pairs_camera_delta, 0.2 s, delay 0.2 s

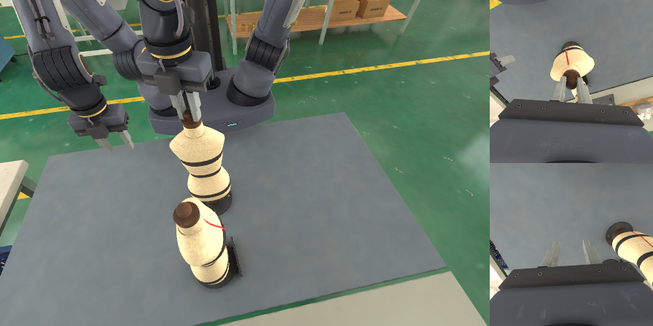R -339 -45 603, 1 59 81, 98 -16 10, 45. L -112 -101 453, 2 58 81, 97 19 -16, 20. Base. Camera 691, -2 -58 -81

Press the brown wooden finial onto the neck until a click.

R: position x=+0 y=+0 z=+0 | L: position x=+0 y=+6 z=+9 grip=-20
